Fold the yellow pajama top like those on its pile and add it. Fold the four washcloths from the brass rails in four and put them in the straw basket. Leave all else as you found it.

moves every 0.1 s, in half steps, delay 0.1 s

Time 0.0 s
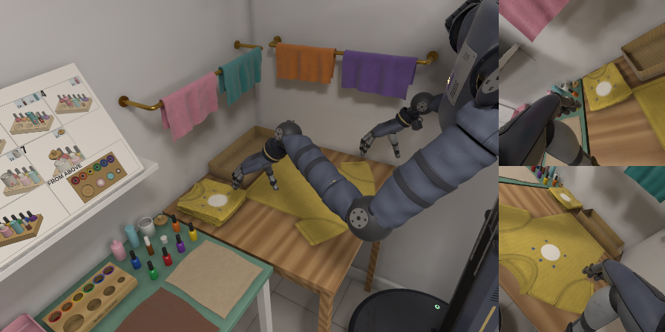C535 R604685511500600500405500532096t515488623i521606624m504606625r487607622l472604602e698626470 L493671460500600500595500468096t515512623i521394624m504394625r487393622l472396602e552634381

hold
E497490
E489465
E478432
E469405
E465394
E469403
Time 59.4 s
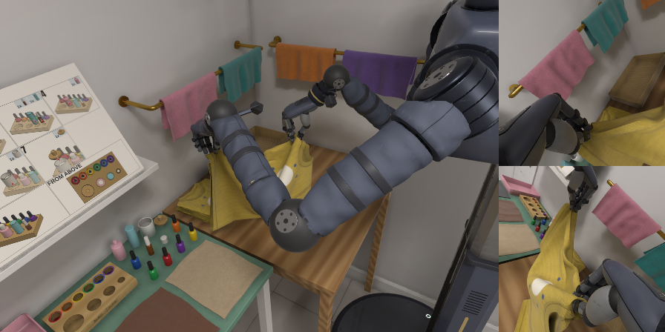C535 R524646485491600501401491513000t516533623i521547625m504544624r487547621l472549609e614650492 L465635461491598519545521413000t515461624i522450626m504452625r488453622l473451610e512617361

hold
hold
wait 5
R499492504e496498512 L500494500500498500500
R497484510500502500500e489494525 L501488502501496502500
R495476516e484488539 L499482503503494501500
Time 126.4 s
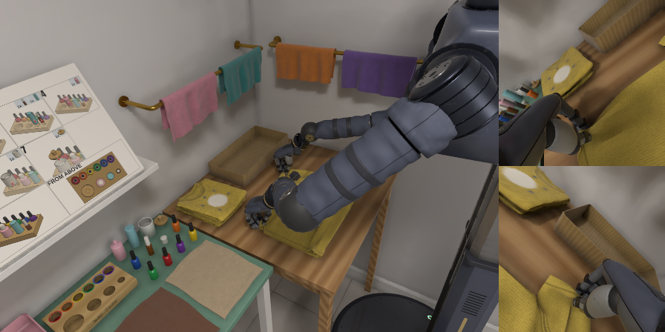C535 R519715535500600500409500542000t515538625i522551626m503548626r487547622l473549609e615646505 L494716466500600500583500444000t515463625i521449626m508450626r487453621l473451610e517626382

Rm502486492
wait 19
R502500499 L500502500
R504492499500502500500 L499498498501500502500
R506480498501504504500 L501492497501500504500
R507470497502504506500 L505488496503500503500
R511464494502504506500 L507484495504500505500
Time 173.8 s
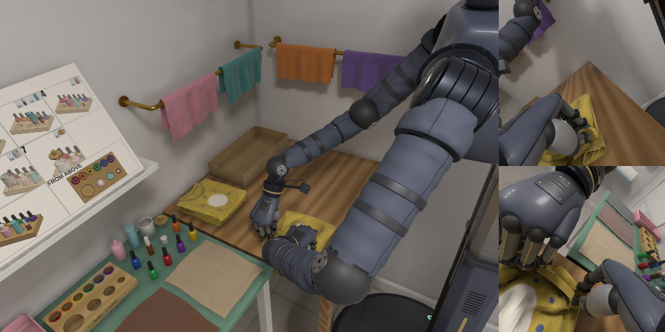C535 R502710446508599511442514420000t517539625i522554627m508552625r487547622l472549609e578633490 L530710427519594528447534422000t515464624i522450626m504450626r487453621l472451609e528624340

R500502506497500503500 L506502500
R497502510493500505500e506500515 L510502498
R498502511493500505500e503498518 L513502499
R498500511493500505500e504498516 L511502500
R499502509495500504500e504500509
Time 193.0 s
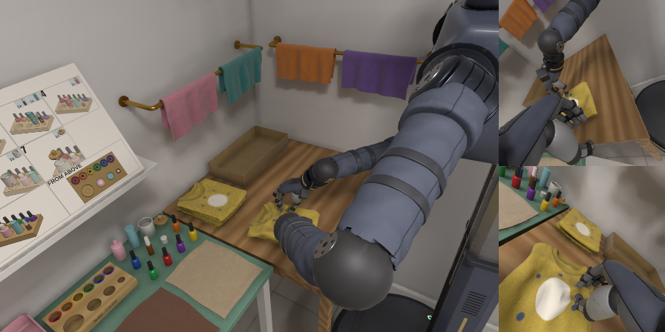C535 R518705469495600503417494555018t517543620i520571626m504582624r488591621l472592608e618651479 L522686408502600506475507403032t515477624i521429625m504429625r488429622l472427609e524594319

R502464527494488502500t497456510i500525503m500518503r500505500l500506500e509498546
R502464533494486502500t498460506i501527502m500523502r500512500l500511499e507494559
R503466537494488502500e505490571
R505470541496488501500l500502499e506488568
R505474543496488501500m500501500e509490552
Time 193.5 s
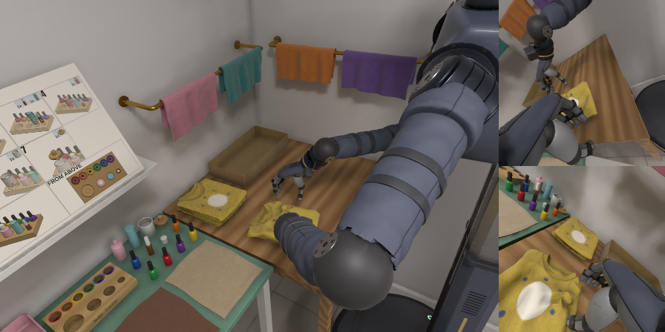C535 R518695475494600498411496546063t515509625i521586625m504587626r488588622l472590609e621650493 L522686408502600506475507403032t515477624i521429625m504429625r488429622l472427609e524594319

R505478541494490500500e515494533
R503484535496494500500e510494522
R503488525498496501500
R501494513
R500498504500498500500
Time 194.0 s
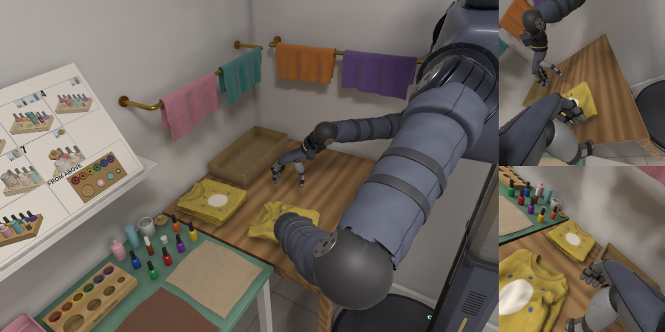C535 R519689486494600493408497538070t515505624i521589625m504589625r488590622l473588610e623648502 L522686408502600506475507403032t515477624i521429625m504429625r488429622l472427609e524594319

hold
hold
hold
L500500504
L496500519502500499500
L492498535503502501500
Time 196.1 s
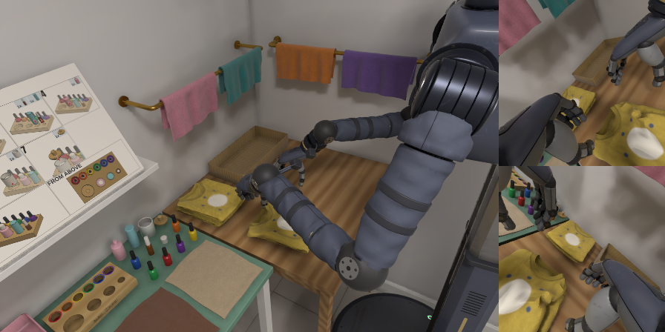C535 R519689486494600493407497537070t515505624i521589625m504589625r488590622l473588610e623648502 L493681454506599515552510415032t515477624i521429625m504429625r488429622l472427609e544643358

L485522478497466486500e538520528
L492518484496476491500e526512518
L496510491498488494500e512506510
L501502497499496498500
hold
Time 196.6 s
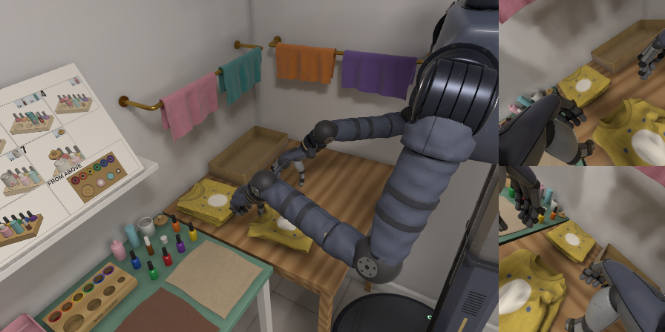C535 R519689486494600493407497537070t515505624i521589625m504589625r488590622l473588610e623648502 L490687449514598516574500433032t515477624i521429625m504429625r488429622l472427609e553647365

hold
hold
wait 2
Re501506502 Le497506499
Re499512503 Le496512500
Re499518503 L500498500e496518500
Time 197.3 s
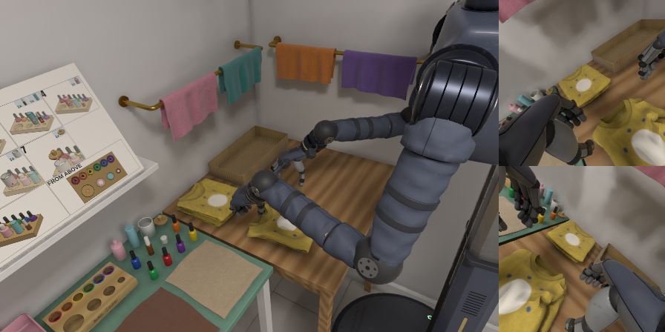C535 R519689486494600493407497537070t515505624i521589625m504589625r488590622l473588610e623648503 L490686449514598516574500433032t515477624i521429625m504429625r488429622l472427609e553648365

R501498502e497520503 Le494520500
Re497524503 Le494524500
R500498500e495526504 Le492526501
Re493530505 Le492530501
Re491532505 Le490532502
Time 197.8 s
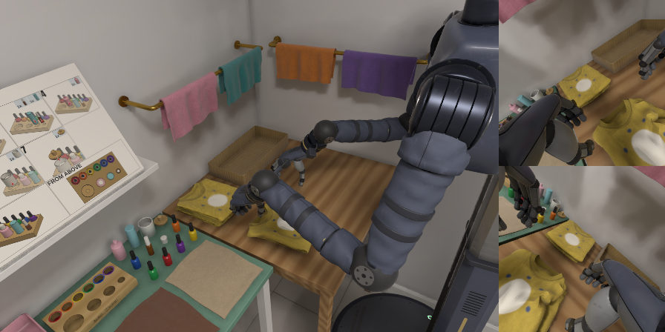C535 R520689486493600493407496538070t515505624i521589625m504589625r488590622l473588610e622654503 L490686449514598516574500433032t515477624i521429625m504429625r488429622l472427609e552653365

Re489536506 Le488536502
Re487538505 Le486536503
Re487538505 Le484538504
Re487538505 Le484536504
Re484538504 Le483536506
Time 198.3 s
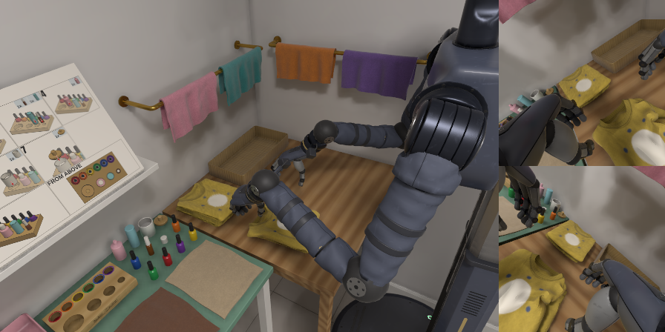C535 R520689486493600494407496537070t515505624i521589625m504589625r488590622l473588610e620663505 L490686449514598516574500433032t515477624i521429625m504429625r488429622l472427609e549663365

Re482538504 Le483536506
Re482538504 Le481536507
Re482538504 Le481536507
Re480538503 Le480536510
Re478538504 Le480536510
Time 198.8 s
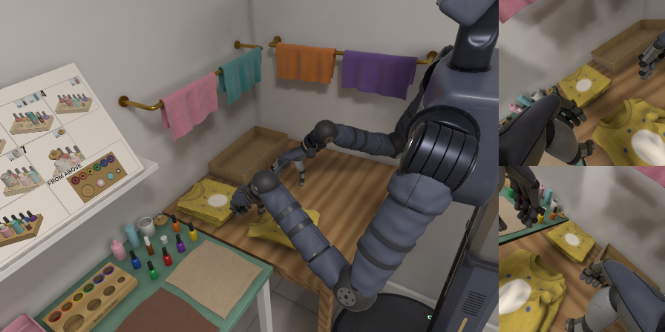C535 R520689486493600493407496537070t515505624i521589625m504589625r488590622l473588610e615674506 L490686449514598516574500433032t515477624i521429625m504429625r488429622l472427609e544673367

Re478536504 Le478536510
Re475536503 Le478534510
Re475536503 Le479534512
Re475532503 L500500500e479532512
R500502500e479528501 Le483526511
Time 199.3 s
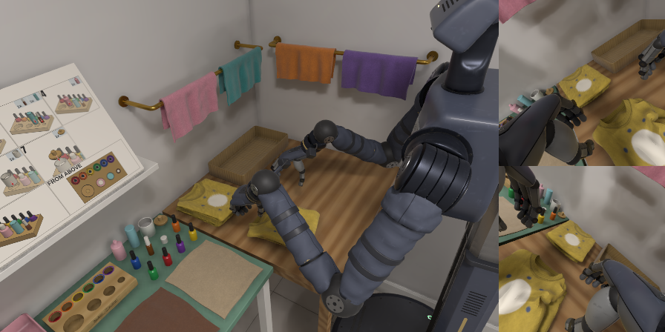C535 R520689486493600493407496538070t515505624i521589625m504589625r488590622l473588610e609684507 L490686449514598516574500433032t515477624i521429625m504429625r488429622l472427609e539682369

Re483522500 Le484520508
Re485518501 L500500500e488516507
Re488514502 Le489514506
hold
Re494508500 Le495508504
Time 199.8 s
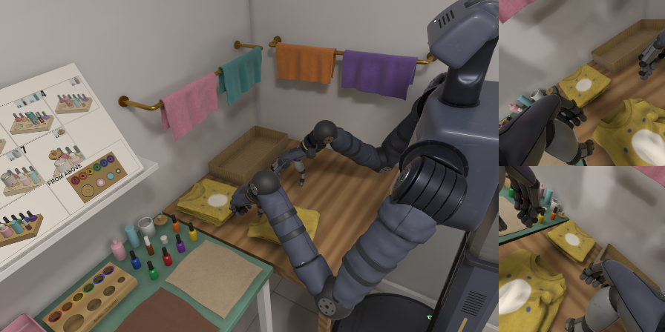C535 R519689486494600493407496537070t515505624i521589625m504589625r488590622l473588610e605689507 L489686449514598516574500433032t515477624i521429625m504429625r488429622l472427609e535688372

L500502500
L500502500
hold
hold
R497506499498500501500e501498508 L501506502t500504500i500496500m500496500r500495500l500496500
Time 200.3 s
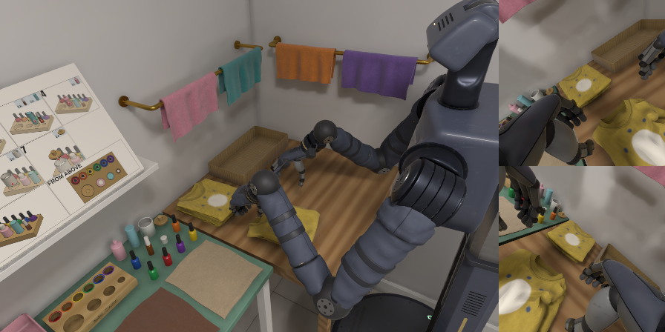C535 R519689486494600493407497537070t515505624i521589625m504589625r488590622l473588610e604690507 L489686449514598516574500433032t515477624i521429625m504429625r488429622l472427609e534689372

R494512500497498499500e501496515 L501512504t500513500i500487500m500487500r500488500l500489500
R489516500496496500500e502494516 L503520507497498499500t500518500i500482500m500482500r500483500l500483499
R487520499495496498500e501494515 L504524511m500487500l500487499
R486526497495496498500e501496508 L507528512497498499500i500494500r500493499
R484528497495496498500 L506532511
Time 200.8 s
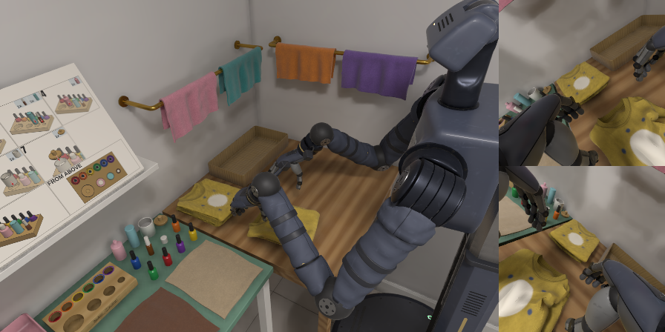C535 R517693486495599490406499535070t515505624i521589625m504589625r488590622l473588610e604689510 L490691451514598514575499434068t515494624i521411625m504412625r488412622l472409608e536690373

R481528496493496498500 L504532511497498499500
R481526496493494498500 L505532513
R482528498493494498500 L506532515497498499500
R484528497493496498500 L505532513
R486526497493496498500 L504530511499500498500
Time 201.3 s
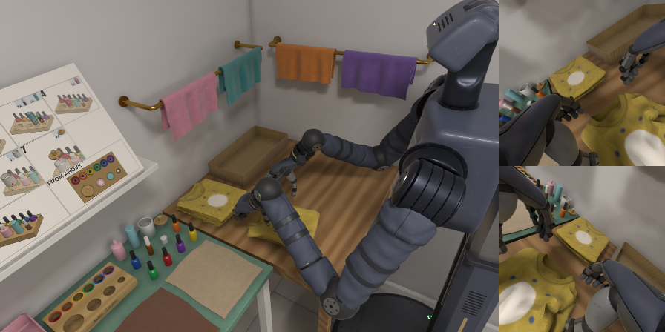C535 R512700485498599484405503531070t515505624i521589625m504589625r488590622l473588610e604689510 L491699454515598512576496435070t515496624i521411625m504411625r488410621l472409608e539692374

R486522497496496500500 L504526509497500499500
R489518498497496499500 L503520507497498499500
R491512499497498499500 L502514506
R496506500
hold
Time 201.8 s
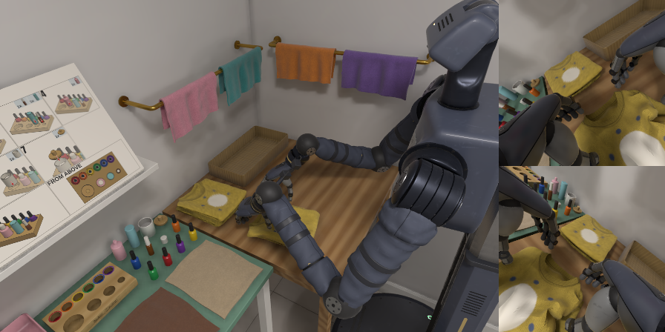C535 R509705484500598481404505528070t515505624i521589625m504589625r488590622l473588610e604689509 L492705456516598511576495436070t515496624i521411625m504411625r488410621l472409608e541693375

L500500500
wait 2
R498500501498502501500
R496500500498504501500 L499500503502500499500
R494500500498506501500 L495500504501498497500
R494502500496508501500 L493502505503498497500
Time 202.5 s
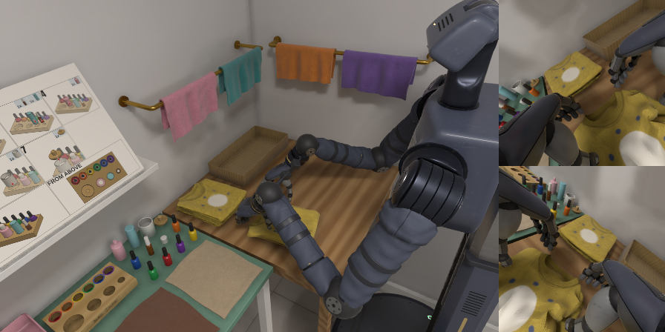C535 R509705484499598479404505529070t515505624i521589625m504589625r488590622l473588610e603690509 L492705456516598512576495436070t515496624i521411625m504411625r488410621l472409608e541693375

R492502501494510500500e497498499 L493504505503498497500
R492504501494510500500e496496506 L495506504504498499500
R492504501496512501500e497496510 L495506504504498499500
R494506500496512501500e500498506 L494508502503498497500
R496506500494510502500 L496508501503496497500
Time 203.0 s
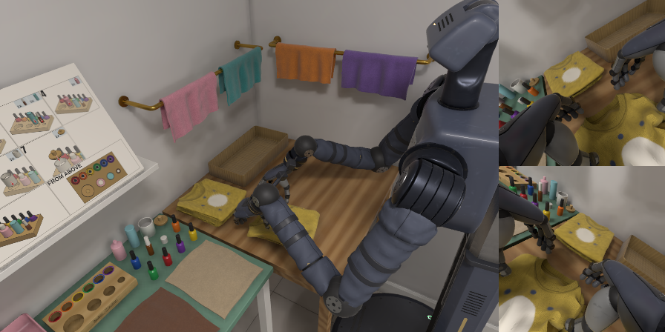C535 R507706484496597475407506537070t515505624i521589625m504589625r488590622l473588610e603689509 L490706458518597515577495437070t515496624i521411625m504411625r488410621l472409608e541693376

R498506501494510500500 L496508501504496499500
R500508500496508500500 L500510500
R500510500 L500512500502500499500
R500516500 L500514500
R500518500 L500516500
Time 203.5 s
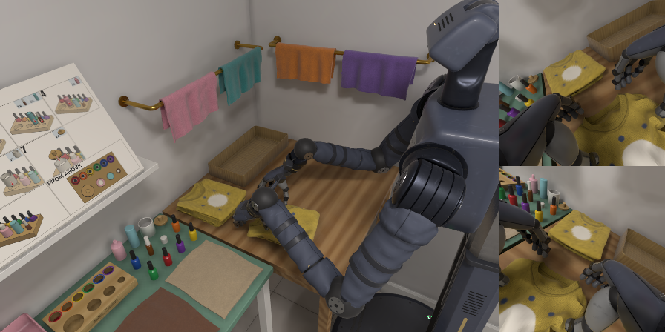C535 R506708484494596472411507544070t515505624i521589625m504589625r488590622l473588610e603690508 L490709458520596517579495438070t515496624i521411625m504411625r488410621l472409608e543693375

R500518500 L500516500
R500518500 L502516499
R500516500 L500512500
R500512500 L500508500
L500504500
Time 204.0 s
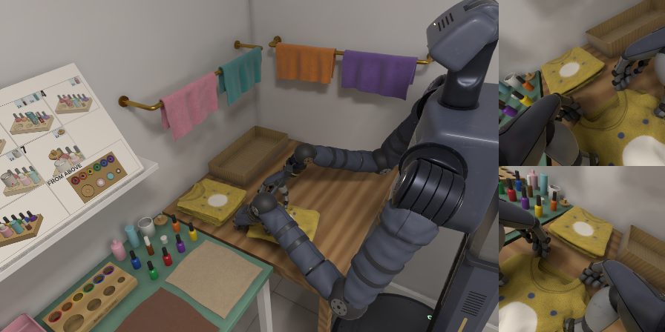C535 R506713484494596472410507544070t515505624i521589625m504589625r488590622l473588610e605691507 L490713458520596517578495438070t515496624i521411625m504411625r488410621l472409608e544694375

hold
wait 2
R500502500t501499501 L500502500
R500504500
L500502500
hold
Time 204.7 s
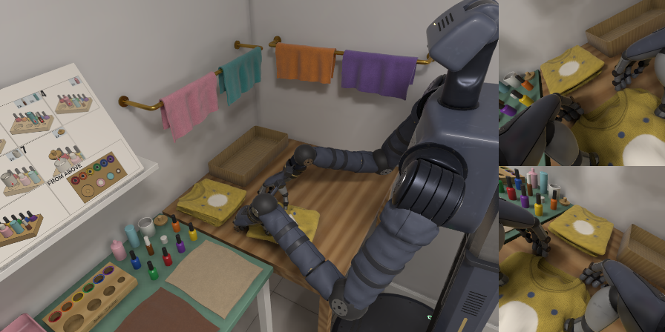C535 R506714484494596472410507544071t515504625i521589625m504589625r488590622l473588610e605691507 L490714458520596517579495438070t515496624i521411625m504411625r488410621l472409608e545694374

hold
Rt500501499
L500502500
R502502499 L500504500
R500504500
hold
Rt499500500
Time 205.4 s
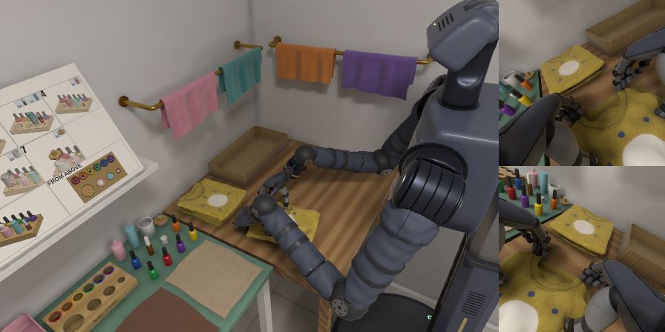C535 R506714484494596472410507544070t515505624i521589625m504589625r488590621l473588610e606691507 L490714458520596517579495438070t515496624i521411625m504411625r488410621l472409608e545694374

Rr499500500
Lt499500501
R500500500
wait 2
Rr500500501
hold
Li500503501m500501500r500505500l500505501
Rt500500501 L500502500t500495500i500505501m500502500r500507500l500506501
L500504500t501490500i500507500m500503500
Lt501490500i500506500m500503500l500502500
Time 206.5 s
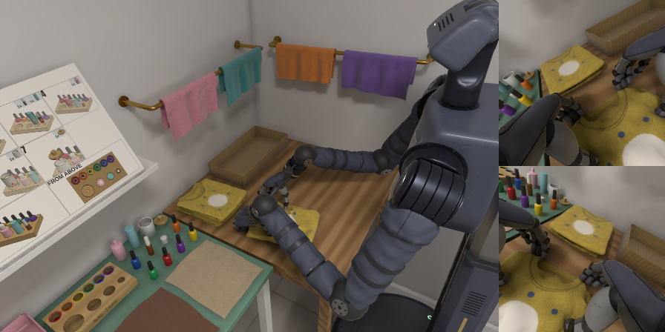C535 R506714484494596472410507544070t515504624i521589625m504589625r487589622l473588610e605691507 L490714458520596517579495438068t515495625i521413626m504411625r488413621l472412609e545694374

Rr500501500 Li500505500m500504500r500503500l500503500
Li500504500m500505500r500506500l500506500
Lt499498499m500505499r500507500l500506500
Rt500500499r500501499 Lt499499499i500502499r500506500l500505500
Li500502499m500503500r500505500l500504500
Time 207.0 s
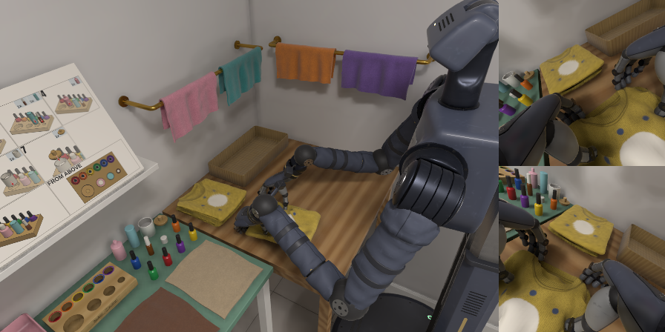C535 R506714484494596472410507544070t515504625i521589625m504589625r488590622l473588610e605691507 L490714458520596517579495438053t516487625i521421626m504418625r488421621l472419609e545694374

L498504501i500501500l500503500
Rt501500500 Ll500502500
L500504500i500501500m500501500r500501500l500502500
Lm500501500
Lr500501500
Rr499500501 Lm500501500l500501500
hold
Rt500499500
Lr500501500
Rt500502500i500497500m500498500r500499500l500501500 Lt499498500i500501500m500501500
Rt500506500i500494500m500495500r500496500l500498500 Lt500486499i500507500m500504500
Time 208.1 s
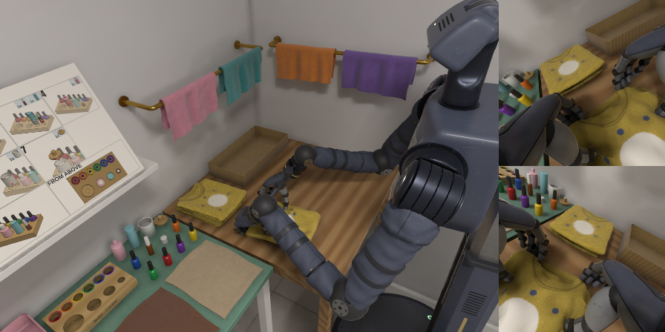C535 R506714484494596472410507544070t515504624i521589625m504589625r487590622l473588609e605691507 L490715458520596517579495438049t516488624i521424625m504422625r488428621l472426609e545694374

R500504500 Lt501470494i500515497m500508498
Rt500505500i500494500m500495500r500495500l500497500 Lt503457486i500522494m500513497r500502500l500502500
Rt500505500i500495500m500495500r500495500l500497500 Lt503463485i499520494m500514497r500506500l500506500
Rt499505500i500495500m500495500l500497500 Lt502478490i499516496m500512498r500508500l500508500
R500502500t499504500i500495500m500495500r500495500l500497500 Lt502481491i499518494m501510498r499508500l500508500
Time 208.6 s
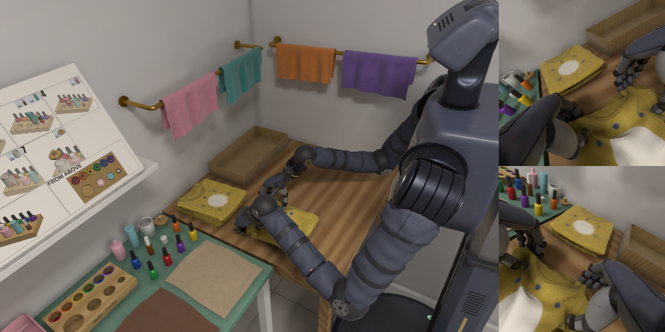C535 R506714484494596472410507544054t516511624i521580625m504581626r487585622l473583610e606691507 L490715458520596518579495438004t517456618i520437623m504436623r488432621l472431609e545694374

Rt500504500i500495500m500495500r500495500l499497500 Lt503480490i500520493m501510498r500507500l500507500
Rt500504500i500495500m500495500r500495500 Lt503477488i500521492m501510497r500506500l500506500
Rt500504500i500495500m500495500r500495500l500497499 Li499522492m500511497r500505500
Rt500504500i500495500m500495500r500495500l500497499 Lt502476487i499523491m500511496r500504500l501503500
Rt500504500i500495500m500494500r500495500l500496500 Lt503475487i500524491m500512496r500504500l501503500
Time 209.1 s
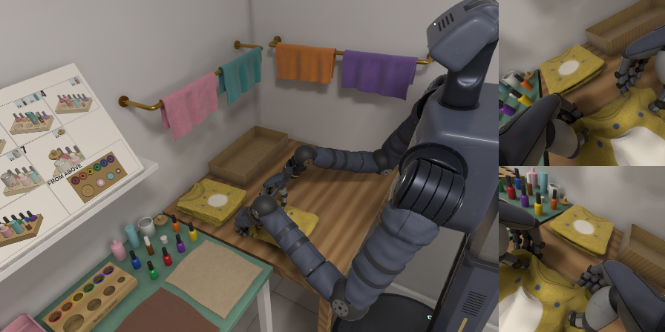C535 R506714484494596472410507544043t515516624i521573625m504574626r488579622l472579609e605691507 L490715458520596518579495438003t517457619i520439625m504439624r488441621l472440609e545694374

Rt500504500i500495500m500494500r500495500l500494500 Lt503474486i498524490m501512496l500503500
Rt500504500i500495500m500494500r500495500l500494500 Lt502472485i491522491m501513495r500504500l500503500
Rt500505500i500495500m500494500r500495500l500495500 Li492523490l500503500
Rt500505500i500495500m500494500r500495500l500495500 Lt504472485i497525489m501513495r500503500
Rt500505500i500495500m500494500r500495500l500495500 Lt504471484i495526489m501514495l500502500
